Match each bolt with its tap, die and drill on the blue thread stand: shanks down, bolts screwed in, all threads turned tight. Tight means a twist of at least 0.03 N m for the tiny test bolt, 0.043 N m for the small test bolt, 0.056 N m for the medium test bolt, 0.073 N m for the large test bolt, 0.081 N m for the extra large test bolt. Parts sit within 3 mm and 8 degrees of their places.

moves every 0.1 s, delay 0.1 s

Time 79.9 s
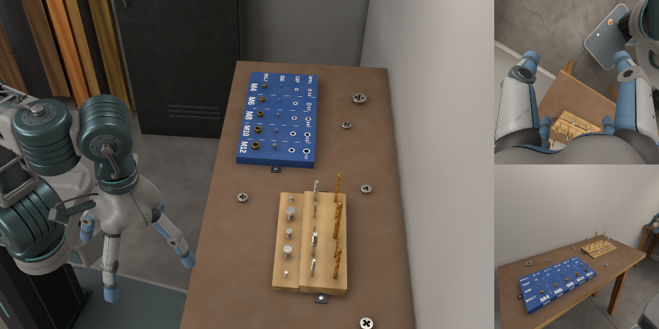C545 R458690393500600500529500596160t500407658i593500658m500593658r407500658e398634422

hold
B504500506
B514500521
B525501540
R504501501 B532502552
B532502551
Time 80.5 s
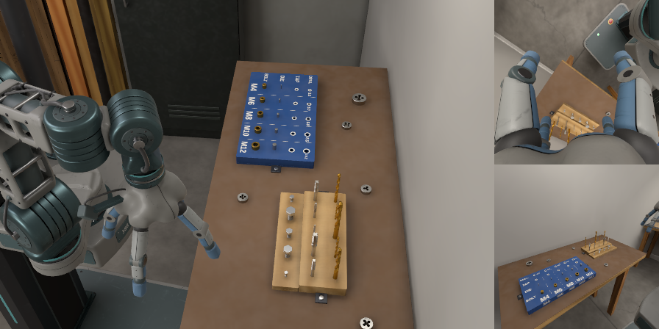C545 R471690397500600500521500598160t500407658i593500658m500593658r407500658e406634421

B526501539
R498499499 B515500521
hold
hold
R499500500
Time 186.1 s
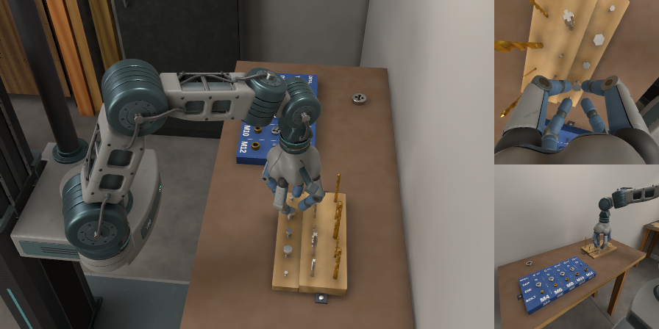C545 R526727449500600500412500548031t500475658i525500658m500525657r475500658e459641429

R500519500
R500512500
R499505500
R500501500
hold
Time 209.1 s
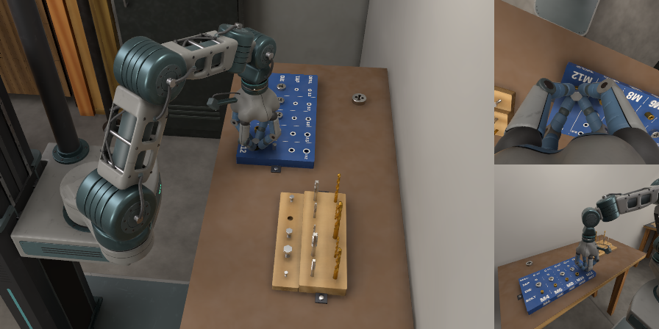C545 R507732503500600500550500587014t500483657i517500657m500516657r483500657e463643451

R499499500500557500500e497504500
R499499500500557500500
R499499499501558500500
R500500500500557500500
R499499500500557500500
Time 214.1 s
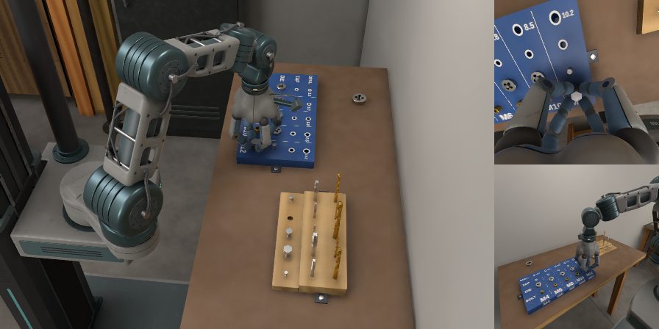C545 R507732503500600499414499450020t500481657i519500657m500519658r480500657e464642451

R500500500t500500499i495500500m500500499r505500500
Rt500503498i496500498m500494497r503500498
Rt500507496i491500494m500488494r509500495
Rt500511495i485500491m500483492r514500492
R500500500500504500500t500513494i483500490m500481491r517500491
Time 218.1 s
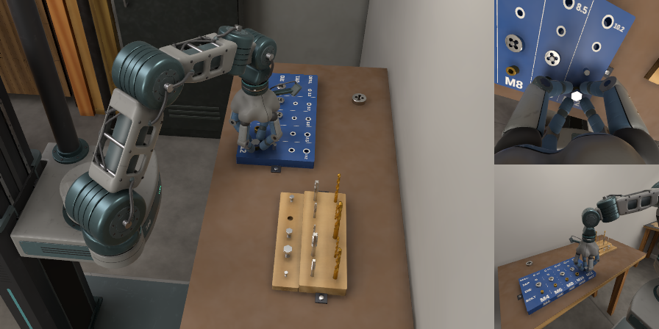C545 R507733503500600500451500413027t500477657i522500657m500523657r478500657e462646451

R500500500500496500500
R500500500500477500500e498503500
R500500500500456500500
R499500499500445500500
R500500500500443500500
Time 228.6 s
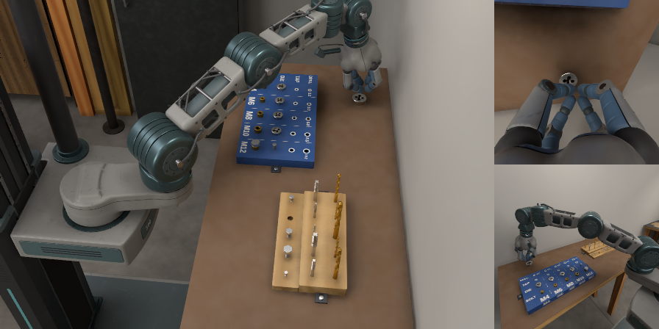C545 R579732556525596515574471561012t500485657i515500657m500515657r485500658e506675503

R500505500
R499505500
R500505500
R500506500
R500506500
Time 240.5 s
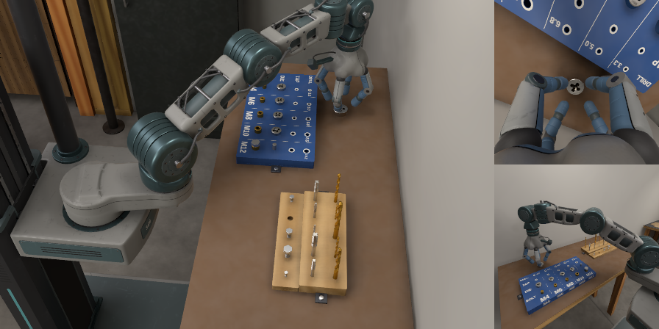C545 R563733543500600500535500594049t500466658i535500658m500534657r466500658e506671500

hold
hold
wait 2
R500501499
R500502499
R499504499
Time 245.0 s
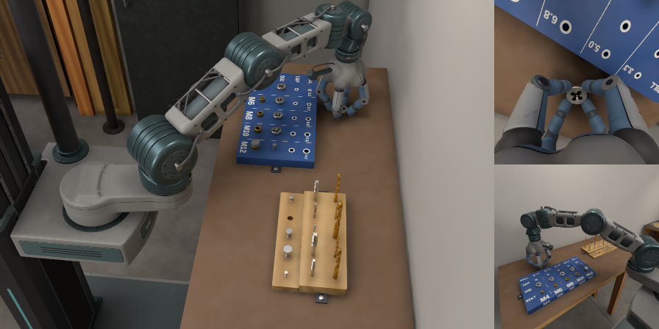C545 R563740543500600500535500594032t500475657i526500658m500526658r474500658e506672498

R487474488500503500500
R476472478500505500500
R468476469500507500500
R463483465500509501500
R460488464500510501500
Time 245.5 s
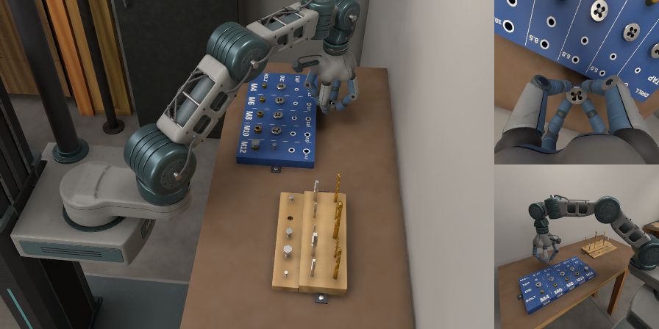C545 R553728533501600500543500590032t500475657i526500658m500526658r474500658e499660489

R459490463500510501500
R459491463500510501500
R460493463500510501500
R460495463500509501500
R461497464499508501500
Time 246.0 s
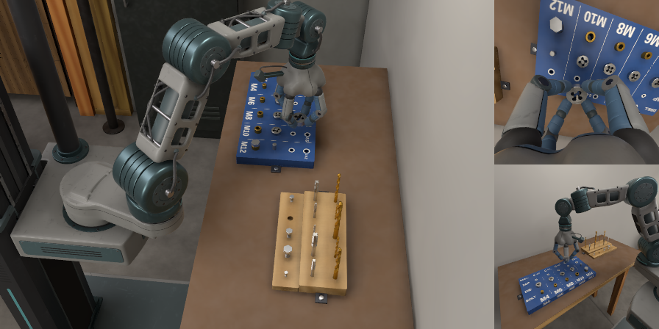C545 R532724514501600501559499581032t500475657i526500658m500526658r474500658e481645467

R467501470499506501500
R475506477500504501500
R486510487500502501500
R495511495
R499508500
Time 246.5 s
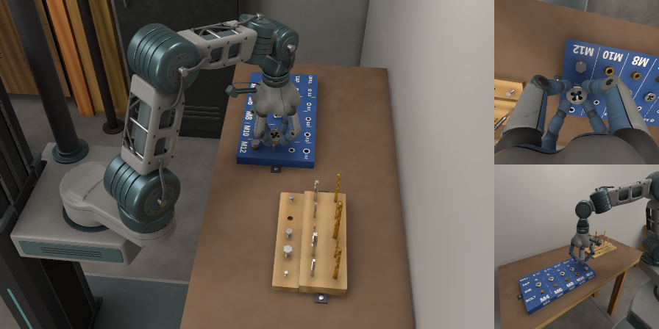C545 R518727501500600500565499576032t500475657i526500658m500526658r474500658e469639453

hold
R500500500
hold
hold
hold
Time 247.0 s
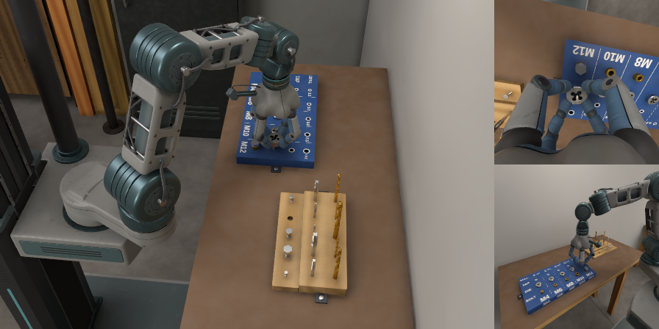C545 R518728501500600500565500576032t500475657i526500658m500526658r474500658e470639454

hold
R500500500
R500501500
R500502500
R500503500
R500503500t500506498m501488495r511500495
R500503500
R500503500
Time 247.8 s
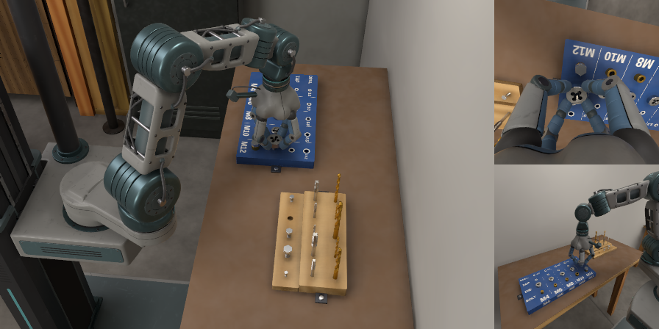C545 R518729502500600500565500576032t500475657i526500658m500526658r474500658e470639454

R500504500
R500504500
R500505500
R500505500
R500505500
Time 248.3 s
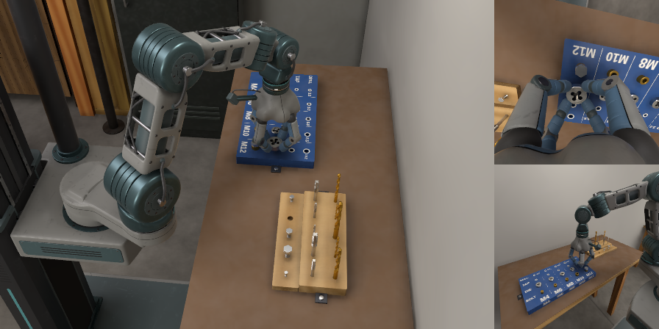C545 R518732501500600500565500576032t500474657i526500658m500526657r474500657e471639455

R500504500
R500504500
R500503500
hold
Rm501489495
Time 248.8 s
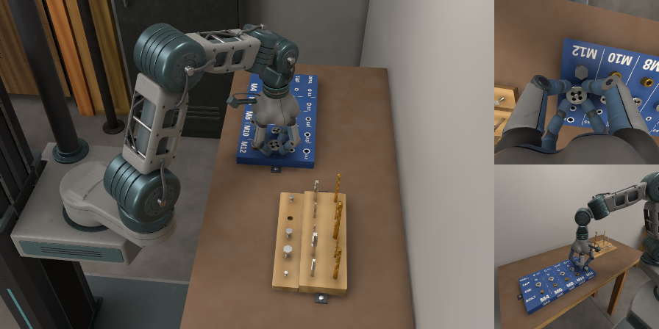C545 R518734501500600500565500576032t500474657i526500658m500526657r474500657e471640455

Rm501489495
Rm501489495
Rt500503499i494500498m501494498r505500498
Rt500501500i499500500m500500501r499500500
Rt500498500i502500500m500502500r498500500
Rt500496500i504500500m500504500r496500500
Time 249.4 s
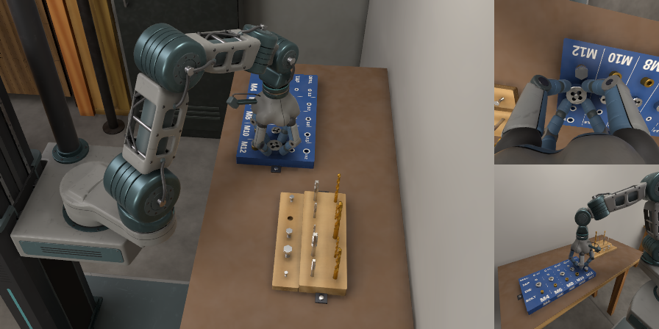C545 R518734501500600500565500576034t500474658i526500658m500527658r473500658e471640455

hold
Ri503500500
Rt500499500
Rt500499500
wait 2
R500493500
R500484498t500506500i494500500m500494500r506500500
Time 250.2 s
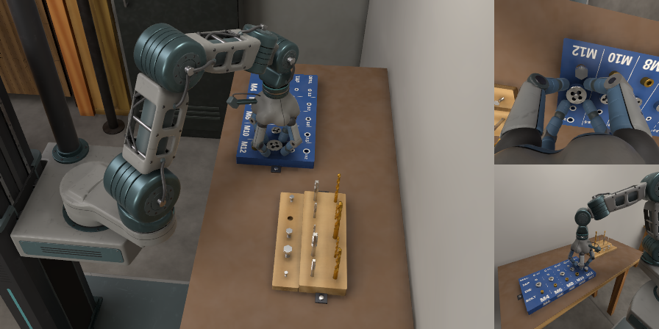C545 R518734502500600500565500576042t500469658i531500658m500530658r469500658e471640455

R503475493500501500500t500511500r511500500
R506471485t500508500i494500500m500494500r507500500
R512472473500502500500t500506500i494500500m500494500r506500500
R517476462500503500500t500501499i497500499m500497499r502500499
R520479456500503500500t500506497i490500496m500490496r510500496
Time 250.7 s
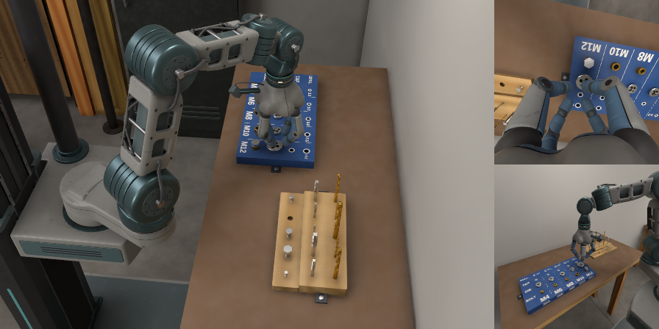C545 R521722495500600500566500575026t500479658i524500658m500524658r478500658e468638450

R520481455500503500500t500501499i498500499m500498499r501500499
R521482454499504500500t500506498i490500496m500490496r509500496e501503483
R521484453499505500500t500511495i483500491m500483491r516500491
R520485454500504500500t500516491i475500485m500476485r524500485
R521485455500504500500t500494503i507500504m500507504r492500504
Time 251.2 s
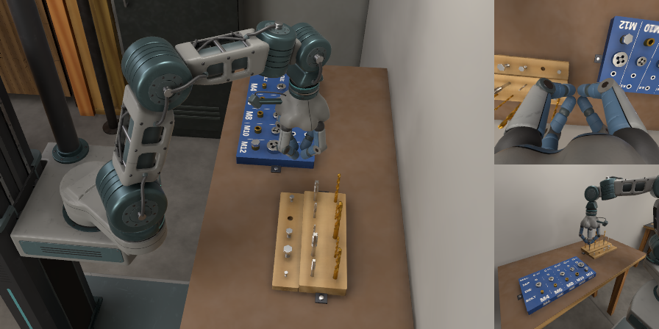C545 R532712471500600500571500570006t500487654i512500653m500512653r488500653e467638441

R521486454499504500500m500509505
R521487453499504500500
R520490453499503500500
R520492455500503499500r498500501
R517498463
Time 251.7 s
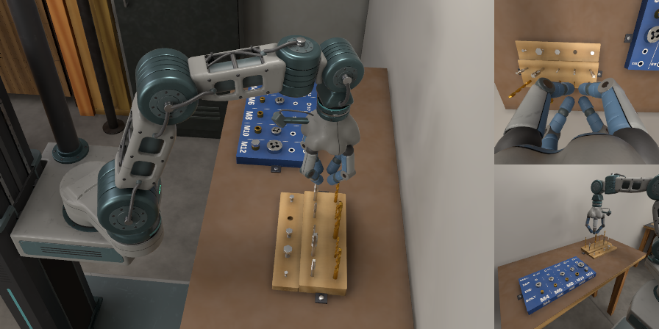C545 R543704447499600500576500565018t500481657i518500657m500519657r481500657e472640434

R512505473500502500500
R507514486
R502520496
R500520500
R500515501
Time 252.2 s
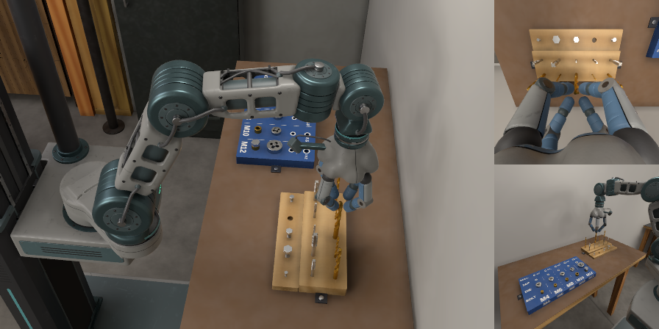C545 R549709434499600501578500563019t500481657i519500657m500519657r480500657e477642431

R500509501
hold
hold
hold
hold
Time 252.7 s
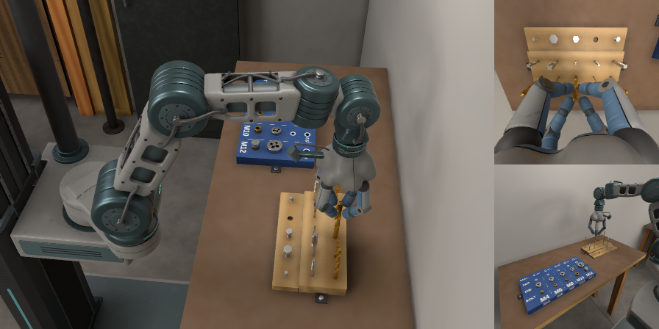C545 R549713435500600500578500563019t500481657i519500657m500519657r480500657e477643431

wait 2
Rt500504500i496500500m500496500r504500500
hold
Rt500504500i495500500m500496500r504500500
Rt500505500i495500500m500496500r504500500
Ri495500500m500496500r504500500
Rt500505500i495500500m500496500r504500500
Rt500501499i498500499m500498499r502500499
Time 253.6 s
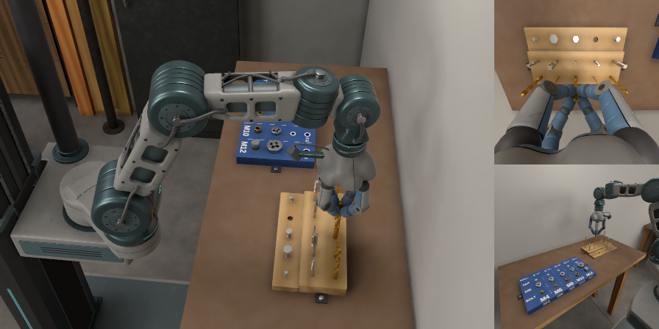C545 R549713435500600500578500563008t500487658i513500658m500514658r486500658e477643431

Rt500504497i494500496m500494496r506500496
Rt500507496i489500494m500489494r511500494
Rt500508496i488500493m500488494r512500494
Rm500489494r511500494
hold
hold
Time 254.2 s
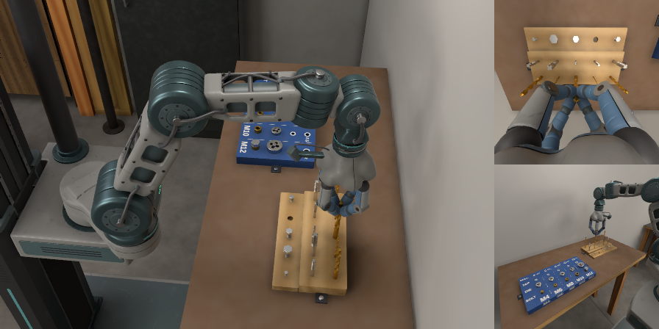C545 R549713435500600500578500563005t500488657i511500657m500513657r487500657e477643431

R500491500
R500483500
R499475500
R497470502
R490464510
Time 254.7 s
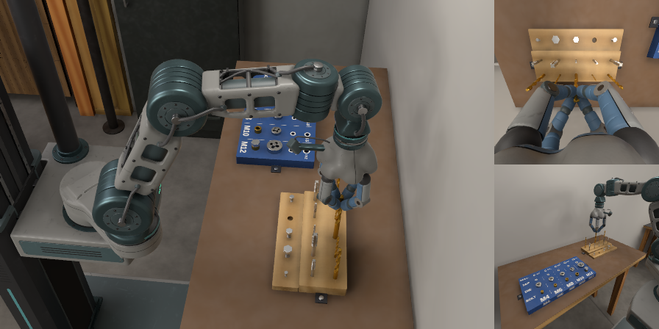C545 R549707435500600500578500563005t500488657i511500657m500513657r487500657e477642431

R483462521
R477469532e483493510
R474481541
R476491546
R480497550
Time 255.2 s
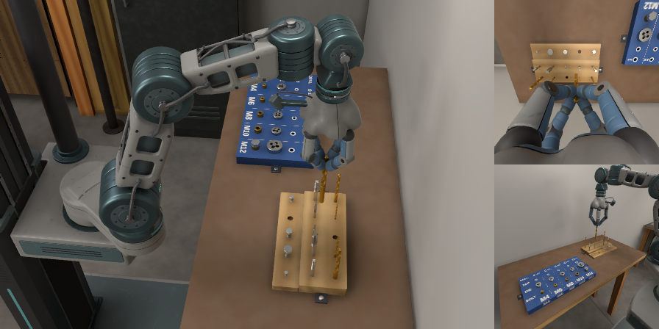C545 R539691447500600500578500563005t500488657i511500657m500513657r487500657e469638435

R485502552
R490504552
R495506553e509502518
R500508554e514504520
R505511552e518505526
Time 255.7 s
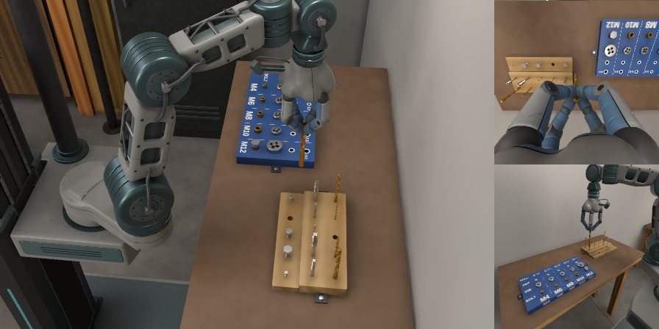C545 R532692474500600500578500563005t500488657i511500657m500513657r487500657e467637444

R511513550e520505530
R515519542
R515522531
R509521517
R504517506
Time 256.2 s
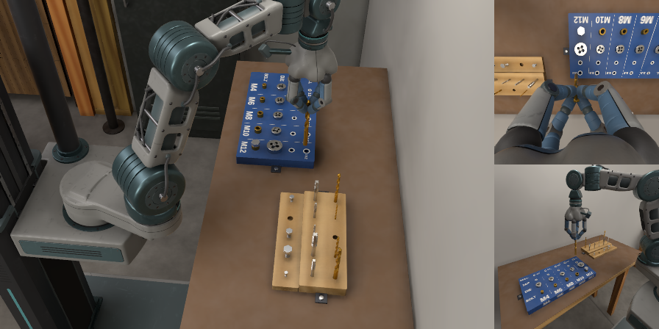C545 R537701498499600500578501563005t500488657i511500657m500512657r487500657e478640457

R500509500
hold
hold
hold
hold
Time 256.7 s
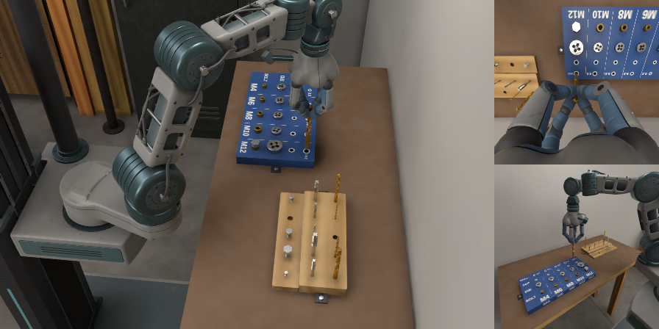C545 R538706500500600500578500563005t500488657i511500657m500512657r487500657e479641458

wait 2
R500501500
R500502500
R500504500
R500505500
R500505500
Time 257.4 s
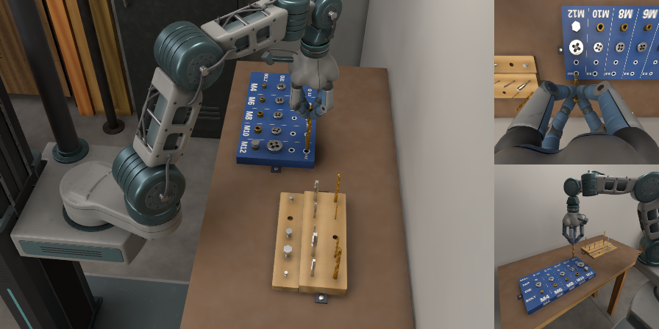C545 R538707500500600500578500563005t500488657i511500657m500512657r487500657e479641458

R500505500
R500505500
R500504500
R500504500
R500505500
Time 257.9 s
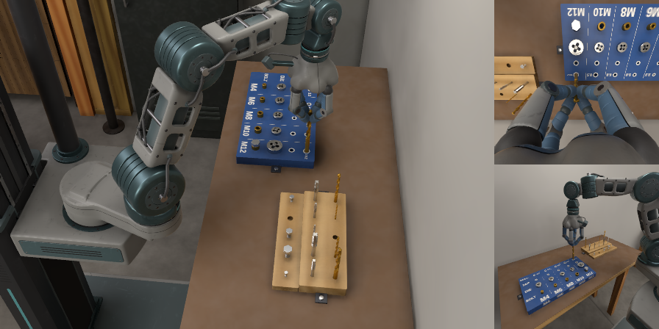C545 R538709500500600500578500563005t500488657i511500657m500512657r487500657e479641458

R500505499
R500505499
R500505500
R500504500
R500502500
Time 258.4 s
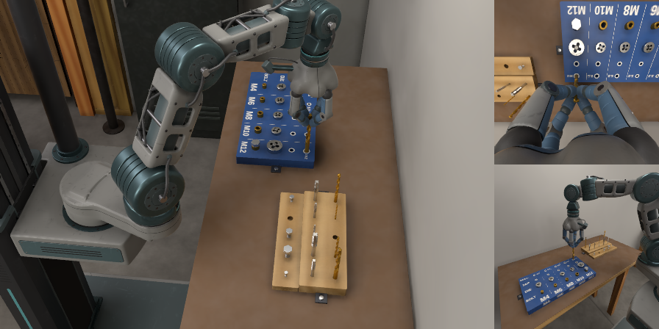C545 R538712499500600500578500563005t500488657i511500657m500512657r487500657e479641458

R500501500
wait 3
Rt500503498i495500497m500495497r506500497
Rt500501500i499500500m500501500r501500500
Rt500498500i502500500m500502500r498500500
Rt500496500i504500500m500504500r496500500
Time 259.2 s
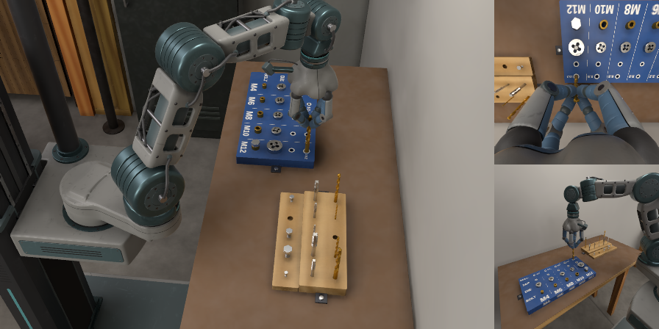C545 R538713500500600500578500563007t500488657i512500657m500513657r486500657e479641458

Rt500494500i506500500m500505500r494500500
Rt500494500i506500500
Rt500497500r498500500
hold
hold
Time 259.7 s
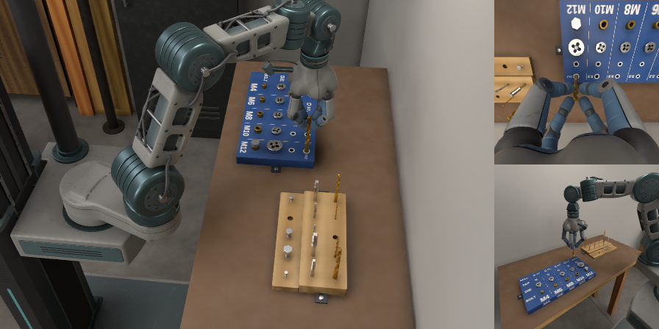C545 R538713500500600500578500563019t500481657i519500657m500519657r480500657e479641458

hold
hold
hold
R500492500
R500483499
